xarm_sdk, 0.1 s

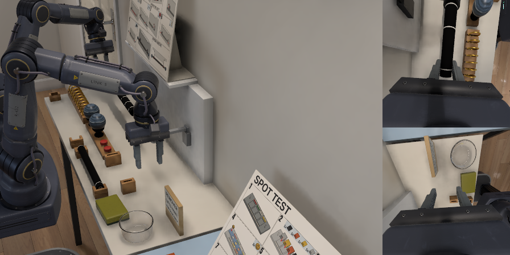R 392 -406 180, -1 0 -100, -100 -1 1, 50. L 460 383 143, 1 -42 -91, -100 -1 0, 27. Base. Camera 32 -1609 954, 33 82 -47, 92 -38 -2
right.set_servo_cartesian([391.9, -405.8, 180.4, 179.6, 0.1, -89.4])
right.set_gripper_position(389)
left.set_servo_cartesian([459.8, 382.9, 143.1, -179.7, -24.7, -89.8])
left.set_gripper_position(205)
base.move(0.0, 0.0, 0.0)

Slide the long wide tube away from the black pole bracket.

right.set_servo_cartesian([391.9, -405.9, 180.5, 179.6, 0.1, -89.4])
left.set_servo_cartesian([459.9, 346.6, 143.4, -179.8, -25.2, -89.8])
left.set_gripper_position(3)
base.move(0.0, 0.1, 0.0)
